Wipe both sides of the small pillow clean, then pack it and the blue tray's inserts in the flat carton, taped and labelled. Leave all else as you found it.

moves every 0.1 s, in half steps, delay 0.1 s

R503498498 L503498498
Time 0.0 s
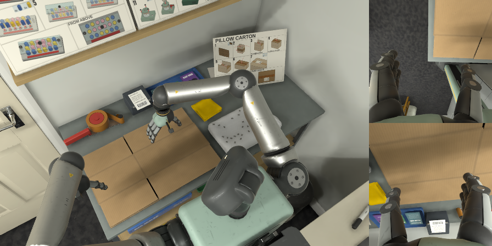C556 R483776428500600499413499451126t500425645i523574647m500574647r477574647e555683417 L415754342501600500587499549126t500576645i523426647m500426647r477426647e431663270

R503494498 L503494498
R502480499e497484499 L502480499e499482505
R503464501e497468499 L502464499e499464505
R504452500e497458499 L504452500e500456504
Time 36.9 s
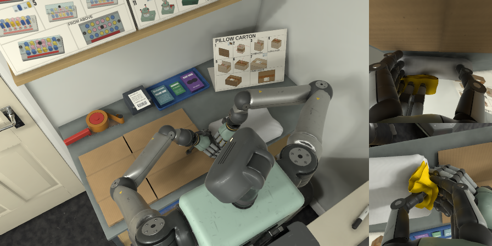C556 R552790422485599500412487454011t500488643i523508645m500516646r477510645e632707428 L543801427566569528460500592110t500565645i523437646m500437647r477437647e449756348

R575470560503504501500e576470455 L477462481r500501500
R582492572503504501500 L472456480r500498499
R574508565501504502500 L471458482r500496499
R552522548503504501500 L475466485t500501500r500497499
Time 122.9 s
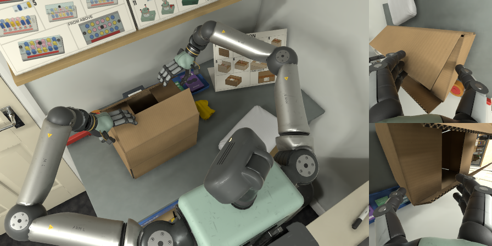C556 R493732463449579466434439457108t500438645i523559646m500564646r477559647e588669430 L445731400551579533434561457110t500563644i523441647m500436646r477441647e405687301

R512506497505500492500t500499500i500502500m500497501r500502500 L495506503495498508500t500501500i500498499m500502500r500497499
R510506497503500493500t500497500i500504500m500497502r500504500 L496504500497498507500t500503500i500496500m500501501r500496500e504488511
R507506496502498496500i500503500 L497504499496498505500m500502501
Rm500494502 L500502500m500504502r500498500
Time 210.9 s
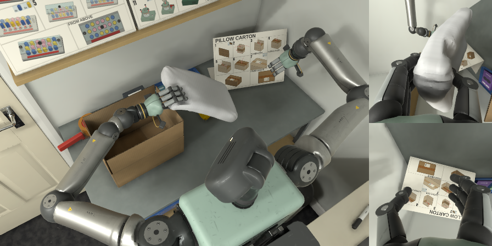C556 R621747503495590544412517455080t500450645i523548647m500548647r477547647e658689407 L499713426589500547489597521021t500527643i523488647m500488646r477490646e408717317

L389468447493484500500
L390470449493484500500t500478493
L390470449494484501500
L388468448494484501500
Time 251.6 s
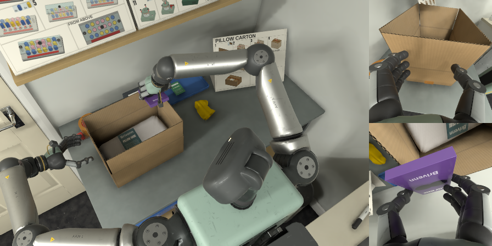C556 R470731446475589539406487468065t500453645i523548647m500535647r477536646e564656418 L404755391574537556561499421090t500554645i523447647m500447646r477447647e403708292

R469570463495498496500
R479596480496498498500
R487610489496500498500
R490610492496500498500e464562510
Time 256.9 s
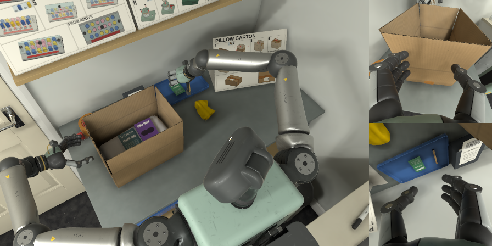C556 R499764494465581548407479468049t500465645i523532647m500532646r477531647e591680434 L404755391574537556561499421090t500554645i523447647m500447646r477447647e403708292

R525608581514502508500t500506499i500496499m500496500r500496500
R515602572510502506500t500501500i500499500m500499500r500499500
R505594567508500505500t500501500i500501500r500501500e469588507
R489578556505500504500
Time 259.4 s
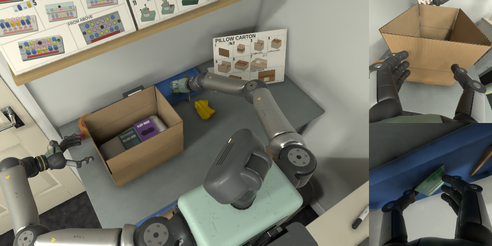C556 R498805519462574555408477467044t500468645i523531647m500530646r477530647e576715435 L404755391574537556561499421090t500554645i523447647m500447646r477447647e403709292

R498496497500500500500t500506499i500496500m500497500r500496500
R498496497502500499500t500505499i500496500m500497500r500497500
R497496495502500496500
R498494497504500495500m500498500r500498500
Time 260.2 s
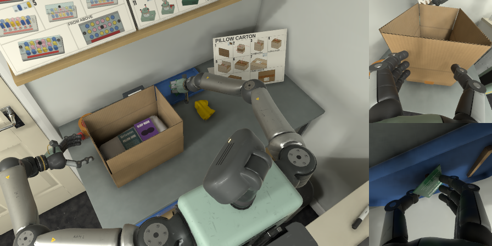C556 R496805518464575556408481466031t500476643i523525646m500525646r477524646e574714434 L404755391574537556561499421090t500554645i523447647m500447646r477447647e403709292

R496496498504494495500t500502502i500502501m500496501r500496501
R496496498502494496500t500502501r500496500
R498496497502494496500t500504500m500495500r500496500
R497496495502494496500t500505500m500494500r500495500
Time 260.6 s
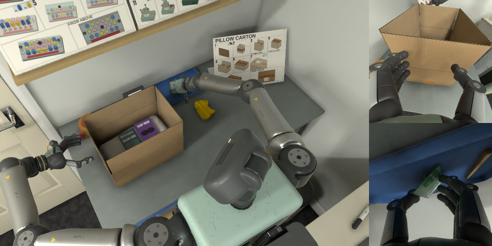C556 R495804518464574557409485462024t500479645i523526647m500521647r477520647e572713434 L404755391574537556561499421090t500554645i523447647m500447646r477447647e403709292

R495496496501492495500t500505500m500494500r500495500
R496496498501490495500t500505500m500495500r500495500
R496496498503490493500t500505500m500494500r500495500
R498498497504488491500t500505500m500494500r500495500
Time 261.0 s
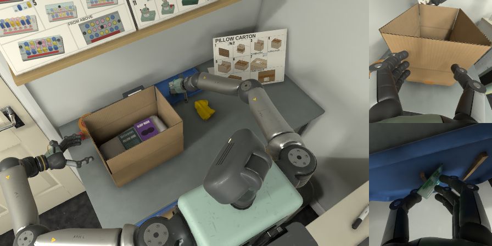C556 R493804518464575555411489456014t500483645i523526647m500515647r477515647e571713434 L404755391574537556561499421090t500554645i523447647m500447646r477447647e403709292

R495496496504486488500t500505500m500494500r500495500
R495496496504486488500t500501500m500499500r500495500e484512493
R498500497503490493500t500499500r500495500
R503502498m500501499r500495500
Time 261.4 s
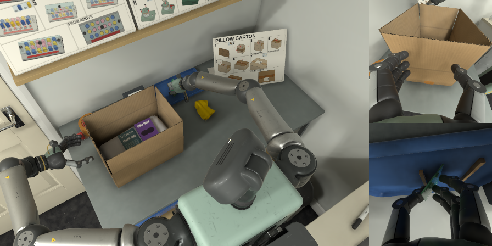C556 R491803517464576554415498447006t500487645i523526647m500511647r477510647e568713433 L404755391574537556561499421090t500554645i523447647m500447646r477447647e403709292

Rt500506498i500496499m500495498r500498499
Rt500514494i500492498m500491497r500495497
Rt500513495r500497498
Ri500495499
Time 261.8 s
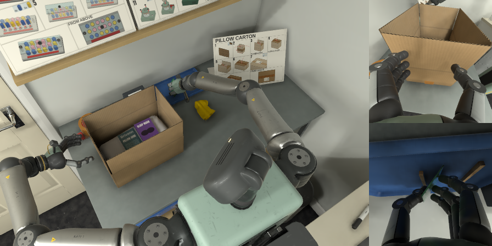C556 R491803517464576554416499446001t500491644i523522646m500510646r477504645e569713433 L404755391574537556561499421090t500554645i523447647m500447646r477447647e403709292

Rt500509496i500496499m500490496r500498499
Rt500510495i500496499m500488495r500497498
R504500500t500514493i500494498m500486494r500495498
R504494500t500516492i500493498m500484494r500495498
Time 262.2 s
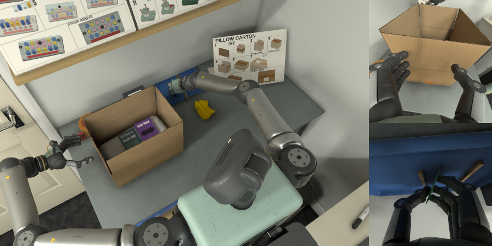C556 R491803517464576554416498446000t500493643i523520646m500510646r477502644e569713433 L404755391574537556561499421090t500554645i523447647m500447646r477447647e403709292

R503486498t500517490i500492497m500483492r500494497
R504470495i500494498
R502454492t500512494i500497499m500485493r500493497
R498430478499500498500t500510496i500499500m500486494r500494497
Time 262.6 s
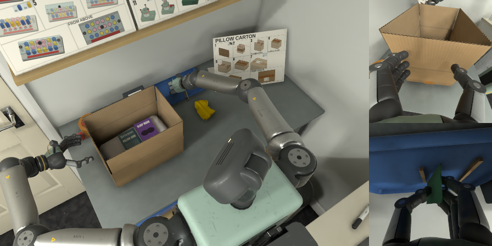C556 R492800517464576554416499446000t500495642i523517644m500509646r477503644e570711434 L404755391574537556561499421090t500554645i523447647m500447646r477447647e403709292

R498412462498500497500
R496396446498498497500t500511495i500498500m500485494r500493497
R494386436497498495500t500514493i500496499m500484493r500492496e521420497
R494380431495498496500t500516491i500494498m500482492r500490495e509414492
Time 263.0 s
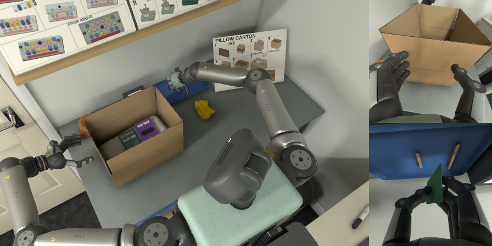C556 R491783509465577553416500446000t500494643i523518645m500509647r477502644e577698435 L404755391574537556561499421090t500554645i523447647m500447646r477447647e403709292

R492382432495500496500t500517491m500482491
R489386430492500495500i500493498m500481491r500489495
R483390424491498496500i500494498
R472400419487498498500
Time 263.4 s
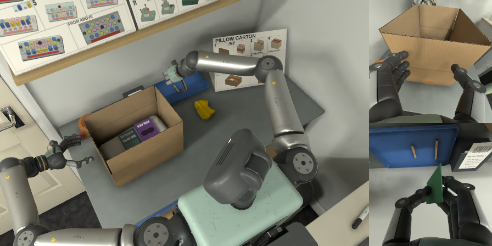C556 R488757494467580550417500445000t500494643i523517645m500508647r477502644e580680433 L404755391574537556561499421090t500554645i523447647m500447646r477447647e403709292

R464410412483498499500
R452424403479498501500e456454473
R444436398479500503500
R439456397481500504500
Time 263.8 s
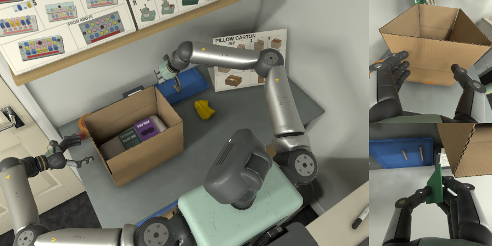C556 R480738475466585541418494444000t500494643i523517645m500508647r477502645e576669428 L404755391574537556561499421090t500554645i523447647m500447646r477447647e403709292

R433472396484500505500t500515492i500496499m500482491
R429486393485500506500t500512494i500498500m500483492r500491495
R428498394485500506500t500510496i500499500m500484493r500492496e439500476
R429508396486500508500e436504475
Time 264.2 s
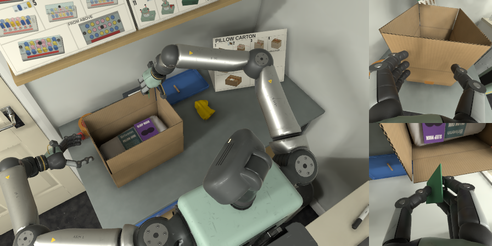C556 R464731452463588530418484445000t500494643i523517645m500508647r477502645e565666423 L404755391574537556561499421090t500554645i523447647m500447646r477447647e403709292

R429516400487500510500
R438540420487500510500
R447566438486500511500t500511495
R453594456484498512500t500512494i500497499m500484492r500492495
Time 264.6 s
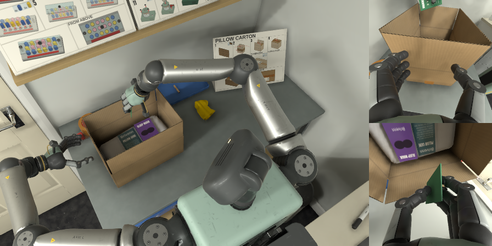C556 R447738429457588520419472448000t500493644i523518646m500508647r477501644e551672420 L404755391574537556561499421090t500554645i523447647m500447646r477447647e403709292

R459610471485496514500
R468616477486496515500t500514493i500496499m500482491r500491495e485586518
R474612480488498514500t500516491i500495498m500481490r500490494e492580514
R482600485488498512500t500517491i500494498r500489494
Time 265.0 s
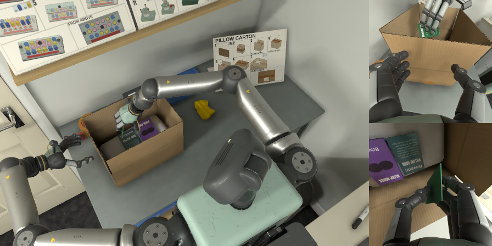C556 R438759423450586510423461450000t500494643i523518646m500508647r477501644e548686423 L404755391574537556561499421090t500554645i523447647m500447646r477447647e403709292

R490586492492498510500t500518491i500493498m500480490r500488494
R499570498495500508500i500494498
R504558500497500507500t500515493i500496499m500481490r500489494
R503536501499500505500t500510496i500499500m500483492r500491496
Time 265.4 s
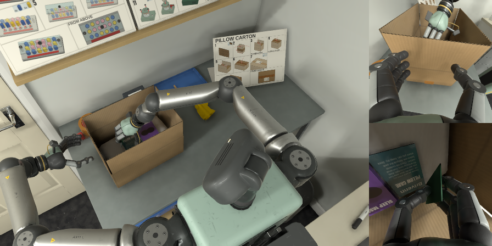C556 R435778421444583504426453453000t500494643i523517645m500508647r477501644e548700424 L404755391574537556561499421090t500554645i523447647m500447646r477447647e403709292

R504522500
R504510500t500512494i500497499m500482491r500491495
Rt500515492i500496498m500481490r500490494
Rt500517491i500494498m500480490r500490494
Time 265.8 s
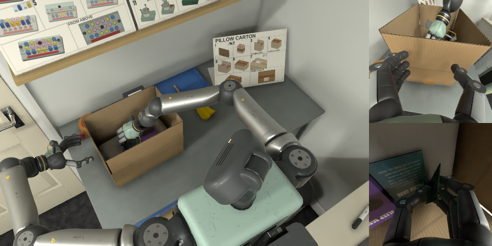C556 R435784421442582504427451453000t500493644i523517646m500508647r477500644e549704425 L404755391574537556561499421090t500554645i523447647m500447646r477447647e403709292

Rt500518490m500479489r500489494
R503500498t500513494i500497499m500483492r500492496
Rt500506498i500499500m500492497r500496498
Rt500499500i500501500m500501500r500501500
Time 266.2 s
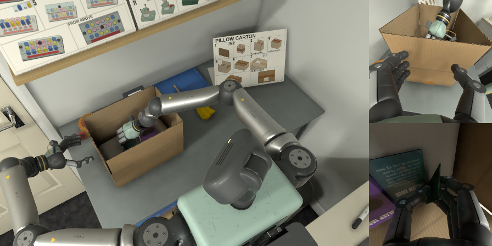C556 R435784421442582504427451453000t500493644i523517646m500508647r477500644e549704425 L404755391574537556561499421090t500554645i523447647m500447646r477447647e403709292

hold
Ri500501500r500501500
Rt500500499m500500499r500501500
Rt500499500i500502500m500501500r500502500
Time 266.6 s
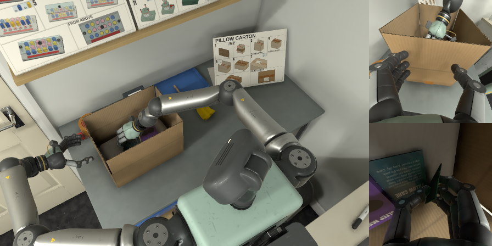C556 R435784421443582504427451453001t500491645i523519646m500510648r477501644e549705425 L404755391574537556561499421090t500554645i523447647m500447646r477447647e403709292

Rt500493500i500506500m500506500r500507501
Rt500487500i500511500m500512499r500515502
Rt500483500i500515500m500513499r500517502
Ri500511500m500511499r500517501
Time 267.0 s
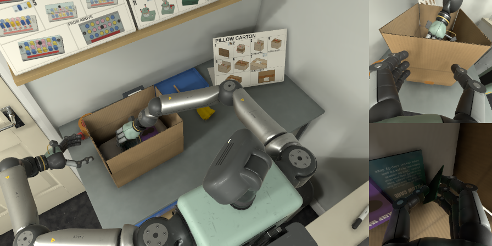C556 R435784421443582504427451453010t500486644i523524646m500514647r477507645e549705425 L404755391574537556561499421090t500554645i523447647m500447646r477447647e403709292

Rt500492500i500505500m500506500
hold
Ri500498500
hold
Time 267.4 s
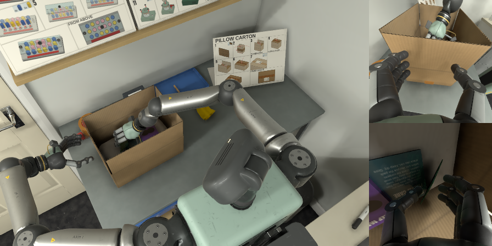C556 R435784421443582504427451453033t500474645i523534646m500525646r477524646e549705425 L404755391574537556561499421090t500554645i523447647m500447646r477447647e403709292

Ri500497500
Ri500497500
Ri500496500
R507498503
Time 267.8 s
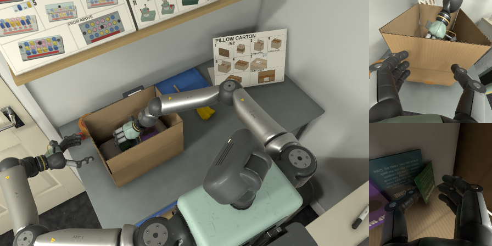C556 R435784421443582504427451453033t500473645i523532646m500525646r477524646e549705425 L404755391574537556561499421090t500554645i523447647m500447646r477447647e403709292

R513496506i500497500
R522496510i500497500
R532494518i500497500e522492513
R538488521i500497500e530488515
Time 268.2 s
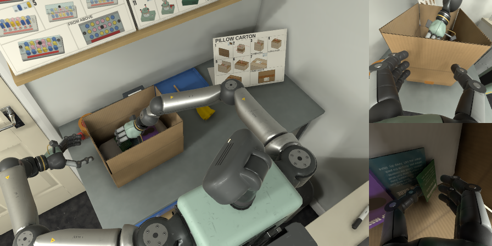C556 R438784422443582504427451453033t500473645i523528646m500525646r477524646e551704426 L404755391574537556561499421090t500554645i523447647m500447646r477447647e403709292

R542478524t500498500i500499500m500502500r500502500e535484516
R542454524t500495500i500504500m500506500r500506500
R544426523t500491500i500508500m500509500r500509500
R541396518t500489500i500510500m500511500r500511500
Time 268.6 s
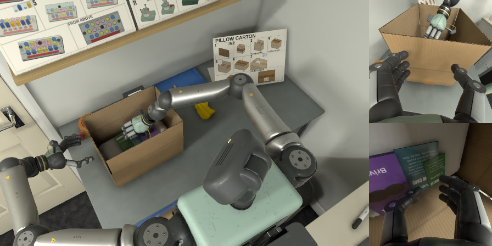C556 R446779428442582504427451453036t500472645i523527646m500526646r477526646e560700430 L404755391574537556561499421090t500554645i523447647m500447646r477447647e403709292

R539376511t500488500i500511500m500511500r500512500e540428504
R541366510498502501500t500487500i500512500m500512500r500512500
R545368513493506504500t500487500i500512500m500512500r500512500
R556386523483514510500t500487500i500512500m500512500r500512500
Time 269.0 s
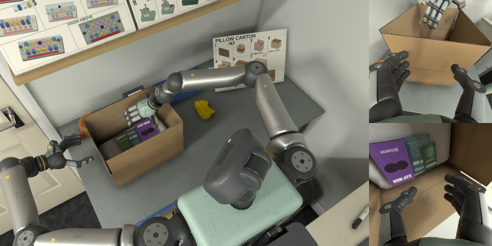C556 R454754431442581504427450454061t500460645i523539646m500539647r477539646e570686432 L404755391574537556561499421090t500554645i523447647m500447646r477447647e403709292

R568410536473526516500t500489500i500511500m500511500r500511500
R580440548462536525500i500507500m500507500r500507500e616524515
R590458558452546533500
R597468561447550536500
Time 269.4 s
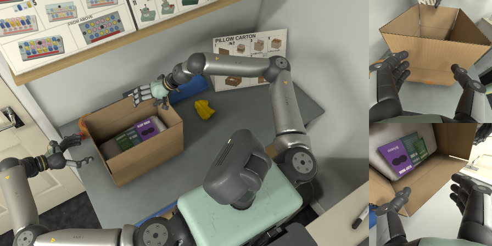C556 R468733439432573501428434479086t500448645i523552647m500552647r477552646e592684435 L404755391574537556561499421090t500554645i523447647m500447646r477447647e403709292

R600470562445552537500
R591480555444548531500e618554476
R579494546441540526500e590540472
R560522530435528516500
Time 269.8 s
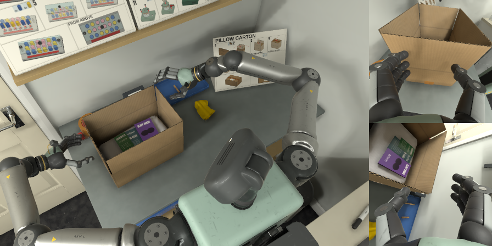C556 R488727452416555504450421534089t500446645i523553646m500553647r477553646e621697432 L404755391574537556561499421090t500554645i523447647m500447646r477447647e403709292

R540550516429514505500
R524572505422504498500
R514586496421496493500
R511586491426492493500
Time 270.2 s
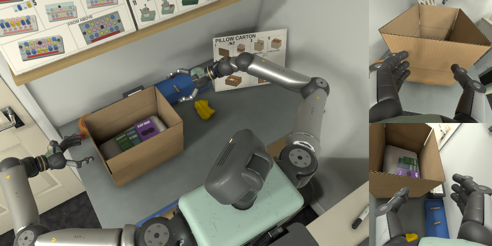C556 R498739456414549484460456580089t500446645i523553646m500553647r477553646e626708430 L404755391574537556561499421090t500554645i523447647m500447646r477447647e403709292

R511576491434492495500
R509558492449494496500
R506536494468496498500
R504516495486498499500
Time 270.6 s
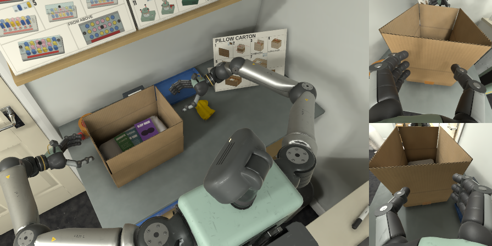C556 R500753454417540461455493589089t500446645i523553646m500553647r477553646e620715432 L404755391574537556561499421090t500554645i523447647m500447646r477447647e403709292

R502504496
hold
R502498499500500500500
hold
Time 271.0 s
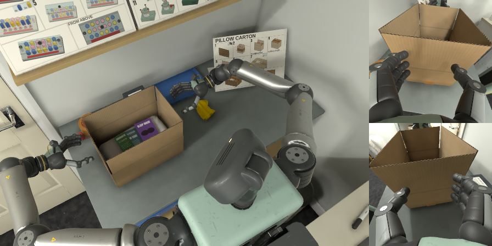C556 R500756454418538458454500589089t500446645i523553646m500553647r477553646e619717432 L404755391574537556561499421090t500554645i523447647m500447646r477447647e403709292

R492498491 L513498506
R478498478500498500500e484498505 L526496512499500503500
R462498467503496493500 L541496522498502508500
R450498462509494488500 L553498531494506513500
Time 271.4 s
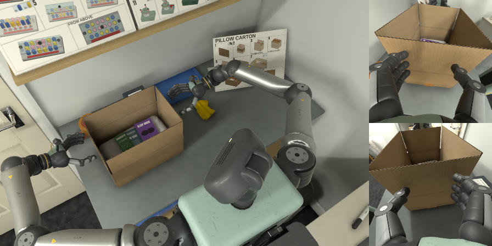C556 R495756450419540457453500588089t500446645i523553646m500553647r477553646e616716433 L409755394573540555560500420090t500554645i523447647m500447646r477447647e403710291

R442500462513492483500 L558500535490506518500
R442504462515494479500 L562500538488506523500
R440504459518496475500 L567500539486506527500
R439502457520500474500 L568502541485502530500
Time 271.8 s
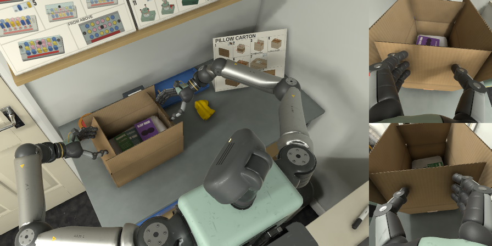C556 R484757443427553457449499586090t500445645i523553646m500553647r477553646e606712436 L419756401569553549557502418090t500554645i523447646m500447646r477447647e403710294

R446512460522502475500e429460505 L561512536488498530500
R450526462525504476500 L558526531489498532500
R459542471528504476500 L548542525489500532500e506490541
R470554476527500479500 L537554520492500533500e505494536
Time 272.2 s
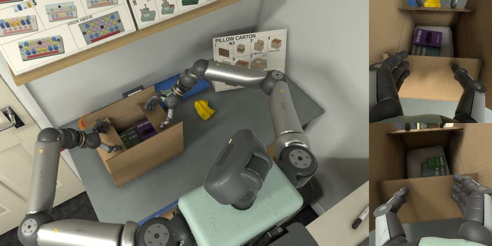C556 R473761436439572468448494585090t500445645i523553646m500553647r477553646e591704437 L431760408554572543555507417090t500555645i523447646m500447646r477447647e404708301

R481556483525500483500 L526554512494500529500
R489548490520500486500t500502501 L517548506494502522500
R497530495513498490500 L511530503497502514500
R501512497 L505512501500500507500
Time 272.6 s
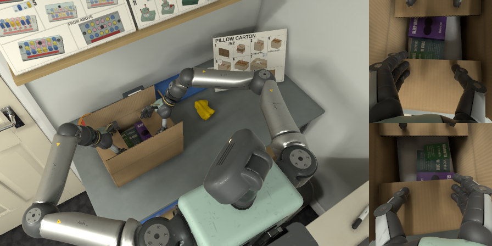C556 R469772433449584479445488583090t500445645i523553646m500553647r477553646e579702436 L435771410541583538552513416090t500555645i523447646m500447646r477447647e405708308

hold
hold
R513488506497502507500t500502500i500499500r500499500 L490488492504500495500t500498500i500501500m500501500r500501500
R525470515491502512500m500499500 L478472483506500487500
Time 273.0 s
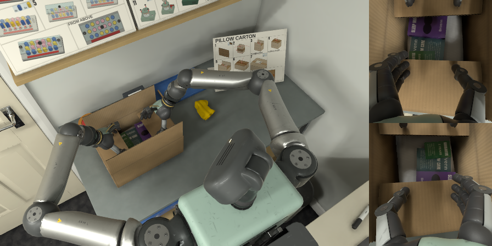C556 R469772433450584480445487583089t500446645i523553646m500553647r477553646e578702436 L435771410540584538552514416090t500555645i523447646m500447646r477447647e405708308

R544448527486502520500 L460448472511500479500t500498500
R557434536483498526500 L448434464519504477500
R557440541488490530500 L447440457531518486500
R551454542498482532500 L453454456543534498500
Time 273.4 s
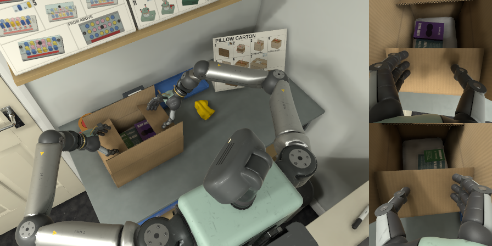C556 R479759441436571470446486583087t500447645i523552646m500552647r477552646e597704437 L424759403553571547549519415088t500553645i523447646m500448646r477447647e403707295

R542470540509476530500 L461470458550544510500
R537480543513472530500t500499500e528496497 L464480459555548518500t500501500
R536486541516470530500 L467484457557550522500
R535484540516472530500 L469484460558552523500
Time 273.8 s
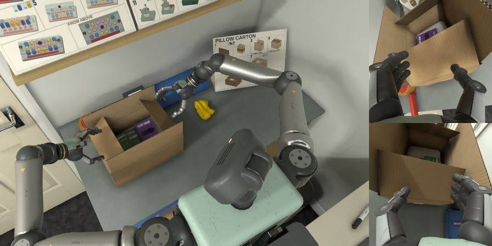C556 R486755449429560463437469571088t500447645i523552646m500552647r477552646e604704436 L417754395562559551519552417088t500553645i523447646m500448646r477448647e403706287

R532484539514474527500 L472486461558550523500
R528486539513476525500 L476486460559550525500e500480507
R517492536508482521500 L486492462559546528500
R507498535500488516500 L496496463560544530500
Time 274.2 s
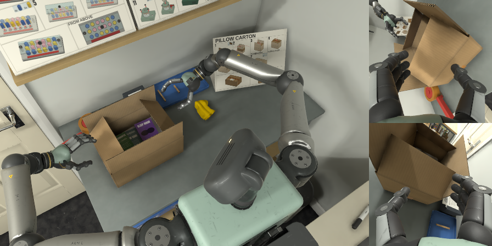C556 R492752457426549455433449554088t500446645i523552646m500552647r477552646e606703436 L411751387572548550480583448088t500554645i523447646m500448646r477448647e403704285

R497502534493496509500 L508502463563540532500
R486506532489502502500 L518506464564536534500
R482508529488504500500 L522508463563534535500
R482508532487506501500 L523508465564534534500
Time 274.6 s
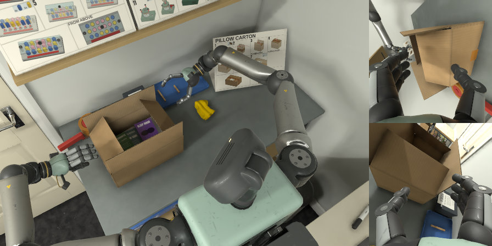C556 R490753465424543451435449555088t500446645i523552646m500552647r477552646e597704437 L413752379575543550451587500089t500554645i523447646m500448646r477448647e404703278

R482510532487506501500 L524510467564534534500
R479510531486506499500 L527510467563532532500
R470508520488506500500 L535508477557528529500
R457510502491506501500 L545510494545524524500
